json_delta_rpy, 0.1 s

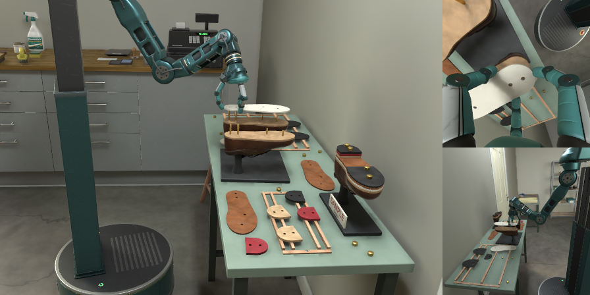R 446 -263 210, -1 0 -100, -20 98 1, 71, tips 0 -47 152, 35 20 152, -38 22 152. Base. Camera -99 -1633 657, 32 87 -39, 94 -33 3

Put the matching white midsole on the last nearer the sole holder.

{"arm": {"position": {"x": -0.2, "y": 0.4, "z": -2.9}, "rotation": {"roll": -0.2, "pitch": 0.4, "yaw": -0.2}, "grip": 0.38}}
